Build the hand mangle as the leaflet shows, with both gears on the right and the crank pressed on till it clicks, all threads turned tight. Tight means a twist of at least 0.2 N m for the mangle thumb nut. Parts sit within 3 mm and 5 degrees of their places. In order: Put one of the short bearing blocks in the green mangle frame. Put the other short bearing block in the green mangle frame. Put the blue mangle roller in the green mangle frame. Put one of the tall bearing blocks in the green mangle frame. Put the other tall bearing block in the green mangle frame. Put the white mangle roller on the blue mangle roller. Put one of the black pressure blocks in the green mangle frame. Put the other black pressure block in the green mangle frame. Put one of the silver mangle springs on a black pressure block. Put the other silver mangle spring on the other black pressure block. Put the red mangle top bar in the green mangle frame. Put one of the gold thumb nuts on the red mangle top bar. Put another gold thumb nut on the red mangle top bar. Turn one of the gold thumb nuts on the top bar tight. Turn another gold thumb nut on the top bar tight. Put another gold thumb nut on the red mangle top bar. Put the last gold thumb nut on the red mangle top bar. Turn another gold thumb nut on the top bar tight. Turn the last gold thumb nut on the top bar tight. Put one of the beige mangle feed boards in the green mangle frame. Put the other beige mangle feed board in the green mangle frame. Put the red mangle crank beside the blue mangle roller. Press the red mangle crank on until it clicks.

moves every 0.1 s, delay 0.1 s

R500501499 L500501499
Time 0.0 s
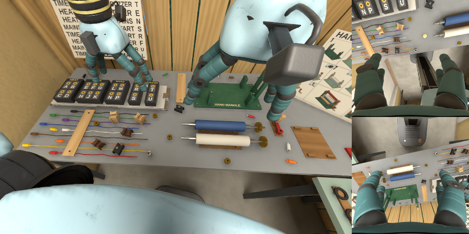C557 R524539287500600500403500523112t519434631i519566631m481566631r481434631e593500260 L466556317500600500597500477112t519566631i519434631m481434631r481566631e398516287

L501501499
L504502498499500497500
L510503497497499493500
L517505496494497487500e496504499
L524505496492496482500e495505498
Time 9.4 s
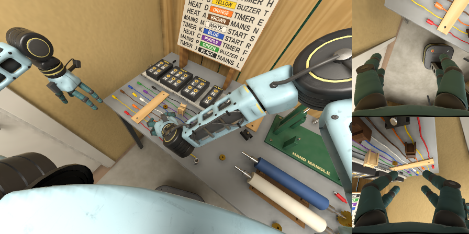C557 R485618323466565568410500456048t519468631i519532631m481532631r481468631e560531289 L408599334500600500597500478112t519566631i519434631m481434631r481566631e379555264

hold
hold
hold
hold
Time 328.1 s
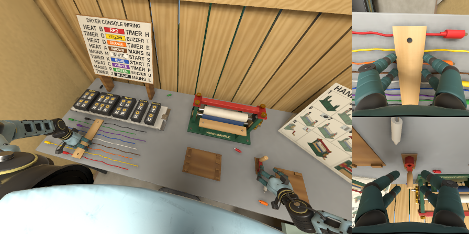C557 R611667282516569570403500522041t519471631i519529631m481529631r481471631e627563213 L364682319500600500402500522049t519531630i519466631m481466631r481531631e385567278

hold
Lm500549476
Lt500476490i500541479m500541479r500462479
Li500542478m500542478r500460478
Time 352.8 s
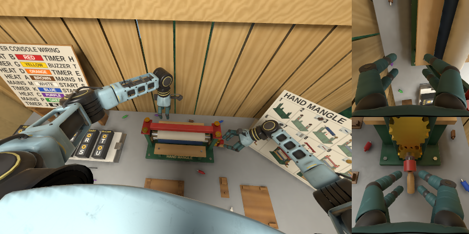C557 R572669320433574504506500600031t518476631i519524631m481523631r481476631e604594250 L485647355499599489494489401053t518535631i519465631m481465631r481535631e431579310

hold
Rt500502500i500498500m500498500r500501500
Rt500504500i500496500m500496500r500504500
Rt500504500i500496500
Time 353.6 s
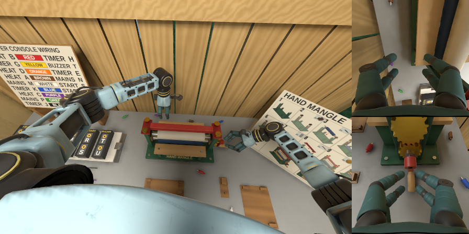C557 R573669320431572505506500600019t518483631i519518631m481518631r481482631e604594250 L485647355499599489494489401053t518535631i519465631m481465631r481535631e431579310

Rt500504500i500496500m500496500r500504500
Rt500504500i500496500m500496500
Rt500504500i500496500m500496500r500504500
Rt500504500i500496500m500496500
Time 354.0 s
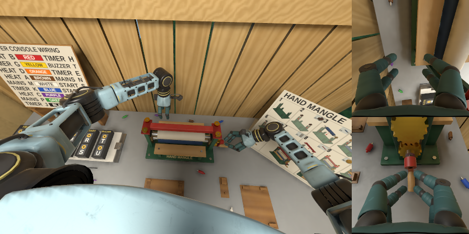C557 R573669320431572505506500600010t518488631i519513631m481513631r481486631e604594250 L485647355499599489494489401053t518535631i519465631m481465631r481535631e431579310

Rt500504500i500496500m500496500r500504500
Rt500504500i500496500m500496500r500504500
Rt500504500i500501500m500501500
Rt500504500r500504500
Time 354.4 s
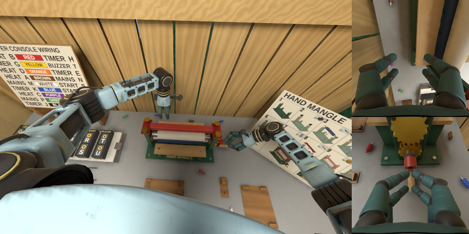C557 R573669320431572505506500600001t518492631i519510631m481509631r481490631e604594250 L485647355499599489494489401053t518535631i519465631m481465631r481535631e431579310

Rt500503500
Rt500502500r500504500
R496500500r500504500
R492500500i500498500m500499500r500501500
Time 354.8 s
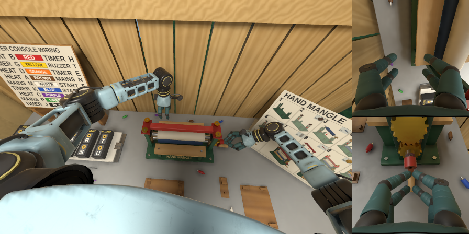C557 R573669320431572505506500600000t518495631i519512631m481512631r481494631e604594250 L485647355499599489494489401053t518535631i519465631m481465631r481535631e431579310

R489501500t500504499i500493498m500493498r500505498
R489501500t500508496i500487495m500487495r500510495
R489501500t500509496i500486494m500486494r500512494
R489500500t500509495i500485493m500486493r500513493
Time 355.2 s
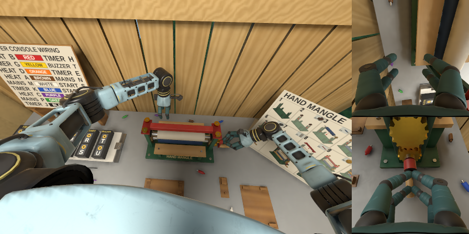C557 R569669320431572505506500600000t518498630i519509630m481508630r481496630e603594250 L485647355499599489494489401053t518535631i519465631m481465631r481535631e431579310

R489500500m500487494
R486500500
hold
R486500499
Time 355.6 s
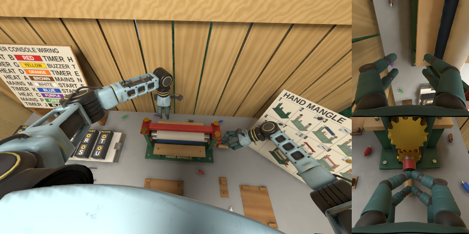C557 R567669321431572505507500600000t518497630i519508629m481507630r481496630e602595249 L485647355498599489494489401053t518535631i519465631m481465631r481535631e429579310

hold
Rt500505498i500492498m500493497r500507497
Rt500501500i500499501m500499500r500500499
Ri500499500
R491500499t500501499m500499499
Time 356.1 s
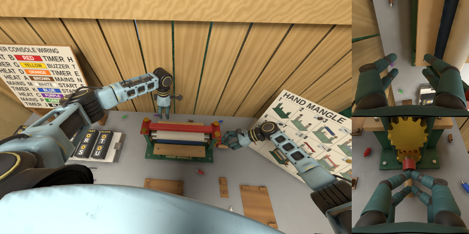C557 R567669321431572506508500600000t518496631i519508629m481508630r481495630e602595249 L485647355499599489494489401053t518535631i519465631m481465631r481535631e429579310

R496500499m500498499r500502499
R502500499t500506497i500493498m500492496r500508496
R506500499t500509496i500488496m500488494r500512494
R508500499t500505497i500492497m500492496r500508496
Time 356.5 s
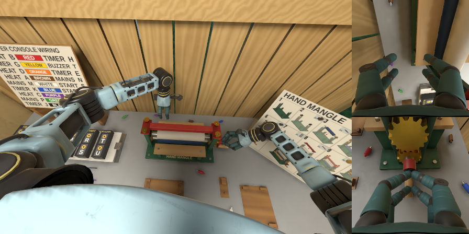C557 R569669320431572505507500600000t518497630i519509629m481508630r481495629e603595250 L485647355499599489494489401053t518535631i519465631m481465631r481535631e430579310

R507500499t500492500i500502500m500504500r500495500
Rt500482501i500512501m500514502r500484502
Rt500481502i500515502m500516502r500482502
Rt500486501
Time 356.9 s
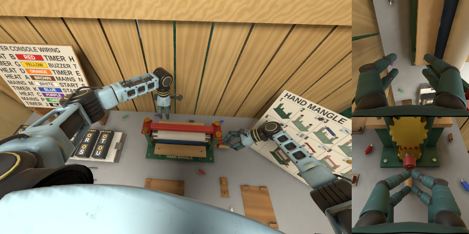C557 R571669320431572505506500600011t518486630i519514630m481514630r481488630e603594250 L485647355499599489494489401053t518535631i519465631m481465631r481535631e431579310

hold
R500501499i500503500
hold
Rr500499500
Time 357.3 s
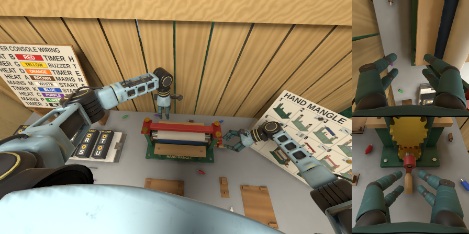C557 R571669320431572505506500600030t518476631i519523631m481523631r481477631e604594250 L485647355499599489494489401053t518535631i519465631m481465631r481535631e431579310

hold
R496500499
R491500500
R487500500
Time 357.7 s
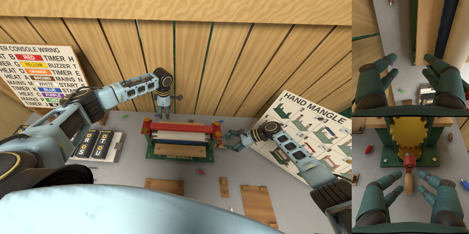C557 R570669320431572505506500600031t518476631i519523631m481523631r481477631e603595250 L485647355499599489494489401053t518535631i519465631m481465631r481535631e431579310

R485500500
R488500500
hold
R497501499
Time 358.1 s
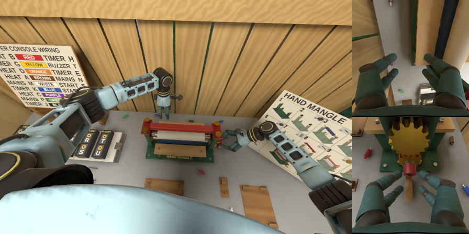C557 R566669321431572505506500600031t518476631i519523631m481523631r481477631e603595250 L485647355499599489494489401053t518535631i519465631m481465631r481535631e431579310

Rt500502500i500498500m500497500r500502500
Rt500505500i500495500m500495500r500505500
Rm500495500
Rt500505500i500495500m500495500r500505500
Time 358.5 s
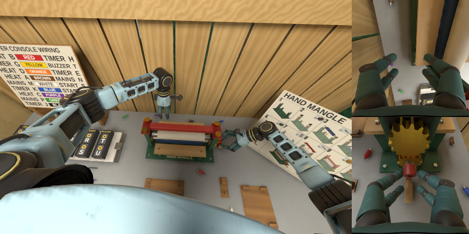C557 R566669321431572505506500600024t518480631i519520631m481520631r481480631e603595249 L485647355499599489494489401053t518535631i519465631m481465631r481535631e431579310

Rt501500500i500495500m500495500r500505500
Rt500499500i500499500m500495500r500505500
Rm500495500r500505500
Rm500495500r500505500
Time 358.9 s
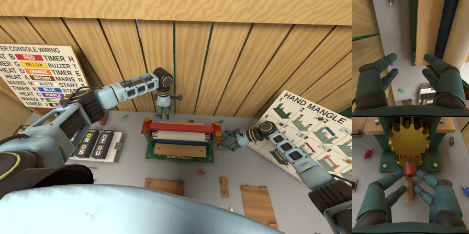C557 R566669321431572505506500600024t518479631i519519632m481514631r481485631e603595249 L485647355499599489494489401053t518535631i519465631m481465631r481535631e431579310

Rm500495500r500505500
Rm500495500r500505500
Rm500495500r500505500
Rm500495500r500505500
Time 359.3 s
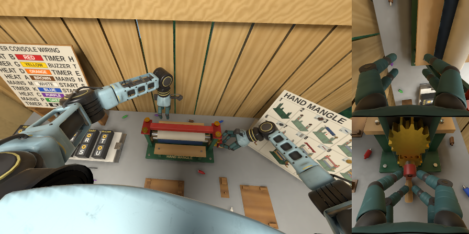C557 R566669321431572505506500600024t518479631i519519631m481509631r481491631e603595249 L485647355499599489494489401053t518535631i519465631m481465631r481535631e431579310

Rm500495500r500505500
Rt500504499i500493498m500495498r500504498
Rt500508498i500488496m500491495r500509495
Rt500511496i500484494m500487492r500513492
hold
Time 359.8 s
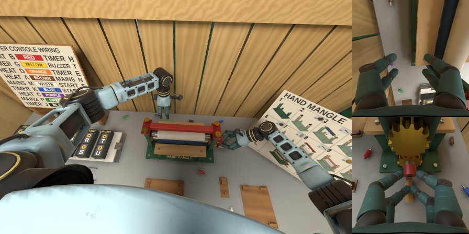C557 R566669321431572505506500600021t518481631i519518631m481506630r481494630e603595249 L485647355499599489494489401053t518535631i519465631m481465631r481535631e431579310

R500500499i500484494m500487493r500513493
R501500499r500513494
R502500499
R503500499
hold
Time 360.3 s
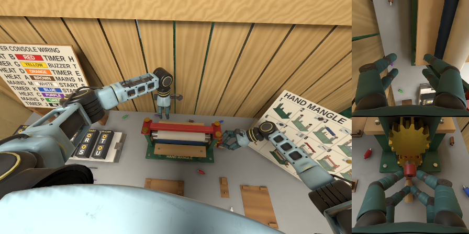C557 R566669320431572505506500600020t518481630i519518631m481505630r481494630e603595249 L485647355499599489494489401053t518535631i519465631m481465631r481535631e431579310

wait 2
Rt500508498i500485495m500488495r500511495
Rt500504499i500493498m500495498r500505498
Rt500499500i500501500m500501500r500499500
Rt500498500i500503500m500503500r500497500
Rt500496500i500505500m500504500r500496500
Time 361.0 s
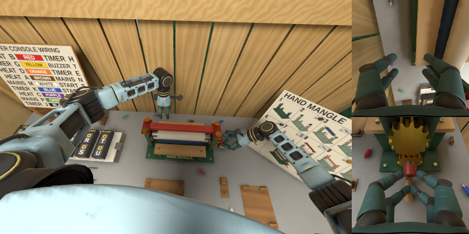C557 R567669321431572505506500600024t518479631i519519631m481507631r481492631e603595249 L485647355499599489494489401053t518535631i519465631m481465631r481535631e431579310

Rt500487500i500513500m500520500r500480500
Rt500489500i500510499m500520500r500480500
Rt500495500i500506500m500517500r500483500
Rt500501500
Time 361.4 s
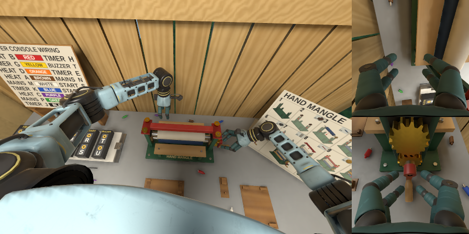C557 R567669320431572505506500600044t518469631i519529631m481525631r481475631e603595249 L485647355499599489494489401053t518535631i519465631m481465631r481535631e431579310

hold
L500500499t500502500i500498500m500498500r500502500
R509492499m500501500 L500489499t500514500i500487500m500487500r500513500
R521479497t500498500i500502500m500503500r500497500 L500472499
R537468495t500486500i500514500m500515500r500485500 L499453499
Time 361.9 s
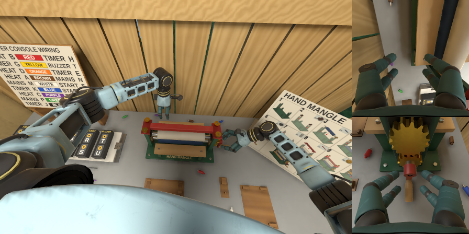C557 R568667320431572505506500600042t518471631i519529631m481529631r481471631e605594248 L486645355499599489494489401066t518542632i519460631m481460631r481540631e430578310

R549463491t500481500i500519500m500519500r500481500e525478489 L500441499
R558464488 L500434499
R563467485r500491500 L500432499
R565471483 L499438499r500501500
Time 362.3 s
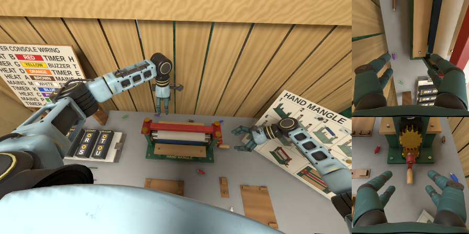C557 R585655318431572505506499600077t518453631i519546632m481545631r481454631e613587244 L486625355499599490494490401079t518548631i519453631m481453631r481547631e427571312

R565473483 L499447499
R559476484 L499465499
R549480487 L500482499
R533486491
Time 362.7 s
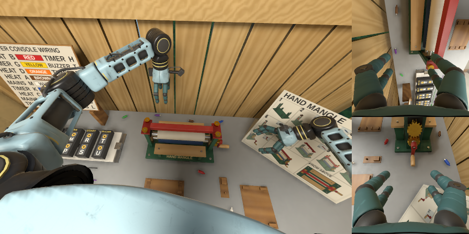C557 R607646313431572505507499600080t518452631i519548631m481548631r481452631e617581244 L485608355499599490494490401080t518548631i519453631m481453631r481548631e427566314

R516493495
hold
hold
R483509503t500503500i500498500m500497500r500502500
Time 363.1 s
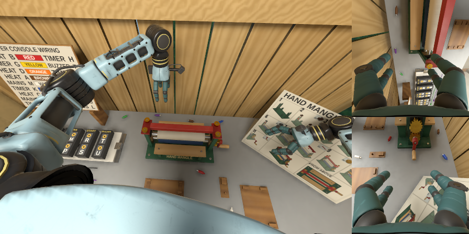C557 R614643311431572505506500600080t518452631i519548631m481548631r481452631e617580244 L485607355499599489494489401080t518548631i519453631m481453631r481548631e427566314

R467516507t500512500i500489500m500488500r500512500
R453523510t500512500m500488500e494512498
R449525510t500512500i500489500m500488500r500512500e493512499
R447526510t500512500i500489500m500488500r500512500
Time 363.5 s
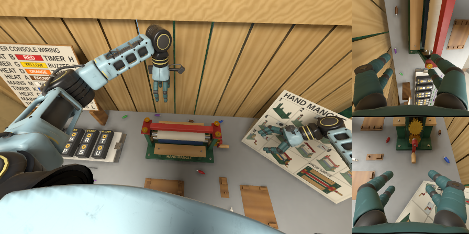C557 R603648314431572504506500600061t518462631i519540631m481538631r481461631e616583244 L485607355499599489494489401080t518548631i519453631m481453631r481548631e427566314

R446526511500500501500t500511500i500488500m500489500r500512500
R446526511t500505500i500490500m500495500r500505500
R447526511t500503500i500494500m500495500r500505500
R452524509t500502499i500497499r500504499
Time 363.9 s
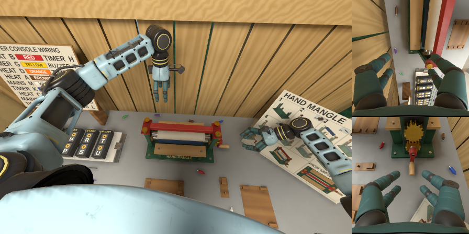C557 R584657318431572504506500600039t518473631i519528632m481528631r481472631e610589246 L485607355499599489494489401080t518548631i519453631m481453631r481548631e427566314

R458523507t500506499i500493498m500491498r500509498
R468520505t500502500i500495499m500497499r500504499
R477518503t500499500i500500501m500501500r500499500
R483516501t500498501i500502501m500503501r500497501
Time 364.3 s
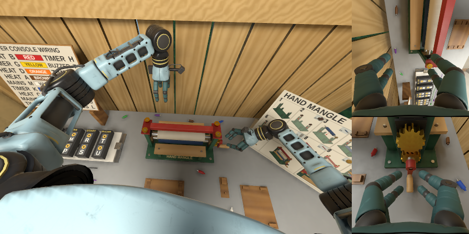C557 R571665320430572504506500600030t518476631i519523630m481523630r481478630e605594249 L486607355499599489494489401080t518548631i519453631m481453631r481548631e427566314

R487514500
R491510500
Ri500501500
hold
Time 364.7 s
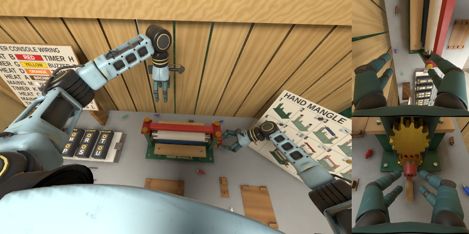C557 R566669320430572504506500600034t518475631i519525631m481525631r481475631e602595250 L486607355499599489494489401080t518548631i519453631m481453631r481548631e427566314

Rt500506500i500495500m500495500r500505500
R500500499
Rt500506500i500495500m500495500r500505500
Rt500506500i500494500m500495500r500505500
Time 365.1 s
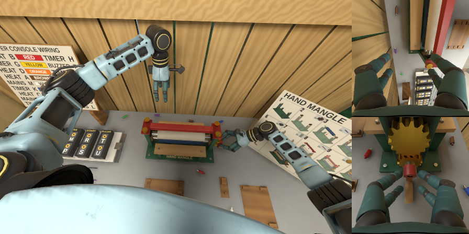C557 R566669320431572504506500600026t518479631i519521631m481522631r481478631e603595250 L485607355499599489494489401080t518548631i519453631m481453631r481548631e427566314

Rt500501500i500495500m500495500r500505500
Ri500499500m500495500r500505500
Rm500495500r500505500
Rm500495500r500505500
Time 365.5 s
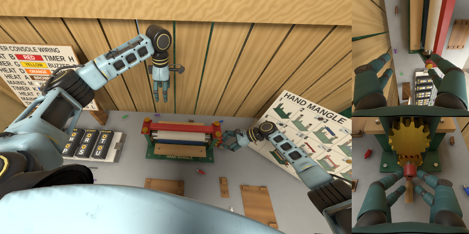C557 R566669321431572504506500600023t518480632i519520632m481517631r481484631e603595250 L485607355499599489494489401080t518548631i519453631m481453631r481548631e427566314

Rm500495500r500505500
Rm500495500r500505500
Rm500495500r500505500
Rm500495500r500505500
